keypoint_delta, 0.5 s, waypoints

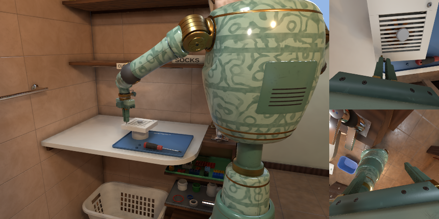R 464 313 1133, 0 100 0, 92 0 40, 110. L -218 392 1243, 1 100 1, 76 -1 -66, 8. Base. Camera 514, 0 26 97, 100 0 0

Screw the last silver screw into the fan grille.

R500500500 L496501507493500506503499495 B500500500
